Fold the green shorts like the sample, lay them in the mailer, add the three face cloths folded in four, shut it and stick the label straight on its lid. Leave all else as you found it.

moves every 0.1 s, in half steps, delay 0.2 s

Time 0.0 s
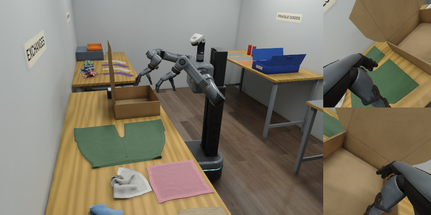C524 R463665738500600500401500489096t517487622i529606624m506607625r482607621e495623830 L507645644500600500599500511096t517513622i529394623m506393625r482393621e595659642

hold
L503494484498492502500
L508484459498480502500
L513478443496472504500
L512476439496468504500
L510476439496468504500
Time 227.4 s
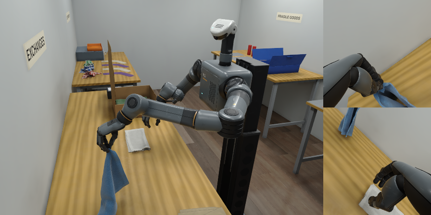C524 R487668563500600500409500458034t517521623i526572625m506572624r485572621e529654656 L443637465490599499598510518000t517461623i523454624m506448625r487453621e559602444

L487444551500530504500
L487444549500530502500
L487446549500530502500e477476510
L487450551500530504500e477482512
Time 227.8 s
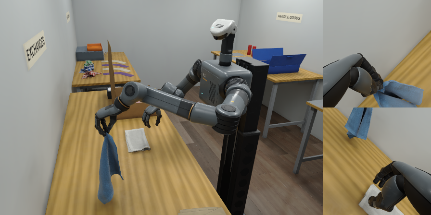C524 R487668563500600500409500458034t517521623i526572625m506572624r485572621e529654656 L440625476488599501599512495000t517461623i523453624m506448625r487453621e555599446

L487468555500526504500e475494512
L486488562500520502500
L482496564500518502500
L482498564502520502500
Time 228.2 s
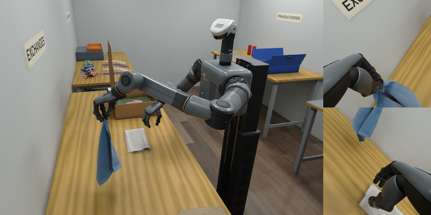C524 R487668563500600500409500458034t517521623i526572625m506572624r485572621e529653656 L437618489486599504596515476000t517461623i523453624m506448625r487453621e549596449

L482498566502520502500
L482496566500518504500
L484496564500518504500
L485496560502518502500
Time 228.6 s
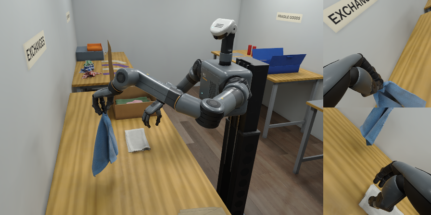C524 R487669563500600500409500458034t517521623i526572625m506572624r485572621e529653656 L433617503485599506591516462000t517461623i523453624m506448625r487453621e541598454

L489498537500512502500
hold
hold
hold
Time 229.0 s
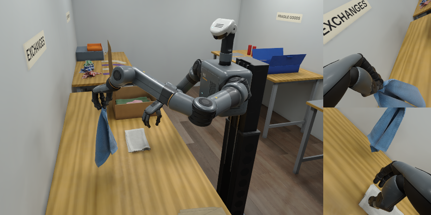C524 R487669564500600500409500458034t517521623i526572625m506572624r485572621e530653656 L431617512484598508587517454000t517461623i523453624m506448625r487453621e537598458

hold
hold
hold
hold
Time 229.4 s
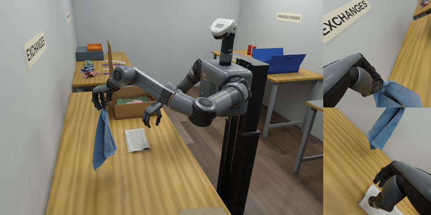C524 R487668563500600500409500458034t517521623i526572625m506572624r485572621e529653656 L431617512484598508587518454000t517461623i523453624m506448625r487453621e537598457

hold
hold
hold
hold
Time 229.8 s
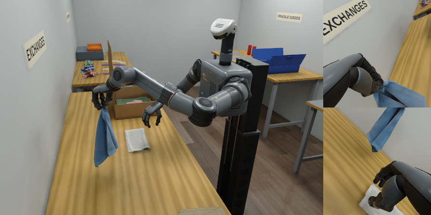C524 R487668563500600500409500458034t517521623i526572625m506572624r485572621e529653656 L431617512484598508587518454000t517461623i523453624m506448625r487453621e537598457

hold
hold
hold
hold
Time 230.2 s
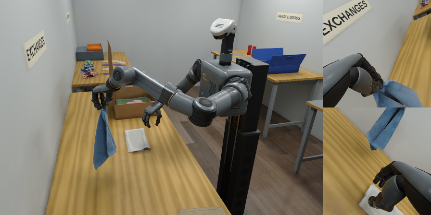C524 R487668563500600500409500458034t517521623i526572625m506572624r485572621e529653656 L431617512484598508587518454000t517461623i523453624m506448625r487453621e537598457

hold
hold
hold
hold
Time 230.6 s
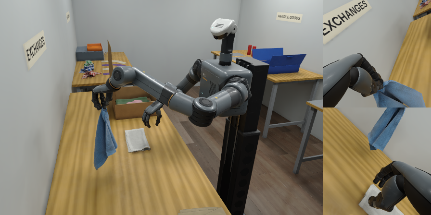C524 R487668563500600500409500458034t517521623i526572625m506572624r485572621e529653656 L431617512484598508587518454000t517461623i523453624m506448625r487453621e537598457

hold
hold
hold
hold
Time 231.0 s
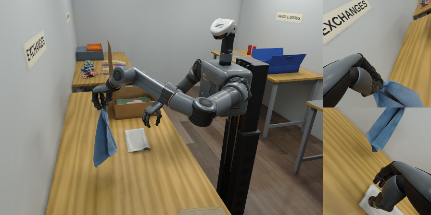C524 R487668563500600500409500458034t517521623i526572625m506572624r485572621e530653656 L431617512484598508587518454000t517461623i523453624m506448625r487453621e537598457

hold
hold
hold
hold
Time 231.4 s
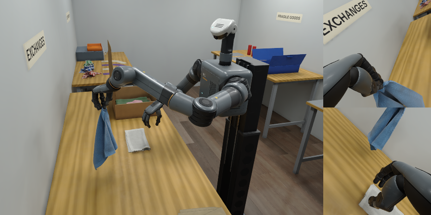C524 R487668563500600500409500458034t517521623i526572625m506572624r485572621e530653656 L431617512484598508587518454000t517461623i523453624m506448625r487453621e537598457

hold
hold
hold
hold
